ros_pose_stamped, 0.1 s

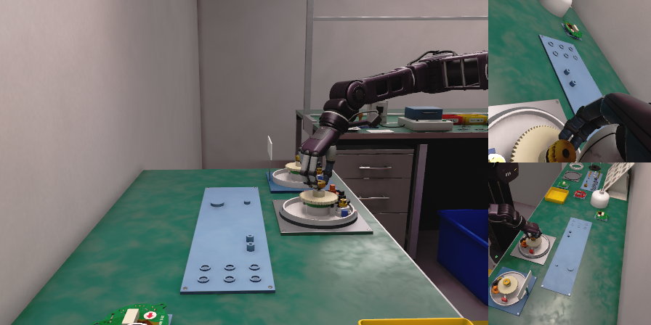R 424 -249 81, -1 -1 -100, 69 72 -1, 23, tips 12 22 104, 20 57 105, 5 56 105, -8 34 52, -18 33 46. Base. Camera 446 591 332, 16 -96 -24, -99 -16 -1
pose: {position: {x: 0.4240, y: -0.2490, z: 0.0814}, orientation: {x: -0.373, y: -0.928, z: 0.005, w: 0.004}}
gripper: {position: 0.0225}
thumb: {thumb_x: 0.0122, thumb_y: 0.0217, thumb_z: 0.1041}
index: {index_x: 0.0197, index_y: 0.0571, index_z: 0.1048}
middle: {middle_x: 0.0049, middle_y: 0.0565, middle_z: 0.1048}
ring: {ring_x: -0.0080, ring_y: 0.0337, ring_z: 0.0515}
little: {little_x: -0.0179, little_y: 0.0333, little_z: 0.0464}
base: {forward: 0.0000, left: 0.0000, turn_left: 0.000}

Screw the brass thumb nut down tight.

pose: {position: {x: 0.4231, y: -0.2481, z: 0.0808}, orientation: {x: -0.557, y: -0.830, z: 0.003, w: 0.003}}
gripper: {position: 0.0078}
thumb: {thumb_x: 0.0144, thumb_y: 0.0302, thumb_z: 0.1021}
index: {index_x: 0.0192, index_y: 0.0532, index_z: 0.1040}
middle: {middle_x: 0.0047, middle_y: 0.0516, middle_z: 0.1029}
ring: {ring_x: -0.0081, ring_y: 0.0337, ring_z: 0.0502}
little: {little_x: -0.0169, little_y: 0.0337, little_z: 0.0450}
